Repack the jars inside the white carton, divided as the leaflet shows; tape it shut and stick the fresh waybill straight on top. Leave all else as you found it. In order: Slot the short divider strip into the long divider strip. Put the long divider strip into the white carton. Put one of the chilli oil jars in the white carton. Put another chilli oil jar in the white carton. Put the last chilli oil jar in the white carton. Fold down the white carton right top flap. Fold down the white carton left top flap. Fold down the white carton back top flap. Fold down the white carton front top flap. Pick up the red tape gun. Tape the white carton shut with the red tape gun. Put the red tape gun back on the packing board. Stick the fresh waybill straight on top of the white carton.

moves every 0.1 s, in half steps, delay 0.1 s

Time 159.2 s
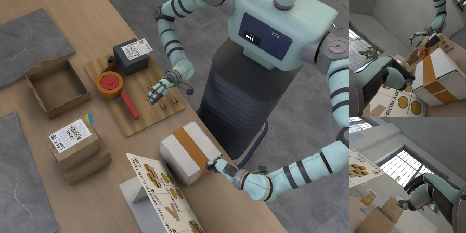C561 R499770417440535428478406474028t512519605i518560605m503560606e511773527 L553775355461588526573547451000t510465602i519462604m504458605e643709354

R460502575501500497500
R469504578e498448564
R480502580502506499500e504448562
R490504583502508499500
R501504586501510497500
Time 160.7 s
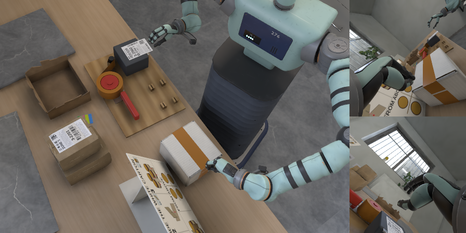C561 R503777491427547450461411474028t512519605i518560605m503560606e535731577 L553775355461588526573547451000t510465602i519462604m504458605e642709354

R499556561502506499500
R492562551
R487560538
R482546516500502500500
R476530497
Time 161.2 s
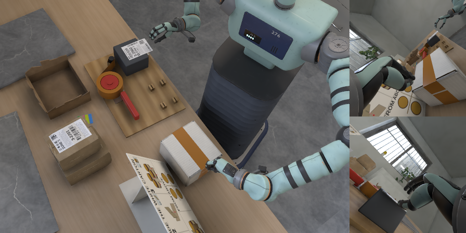C561 R501792505425547453461412475028t512519605i518560605m503560606e540736577 L553775355461588526573547451000t510465602i519462604m504458605e642709354

R483514493
hold
hold
hold
hold
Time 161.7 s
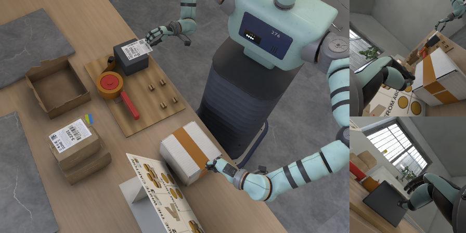C561 R498795504425547453460412475028t512519605i518560605m503560606e540738576 L553775355461588526573547451000t510465602i519461604m504458605e642709354

hold
R504496501
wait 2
R503498501
hold
R499498498
R489498491 Li500499500
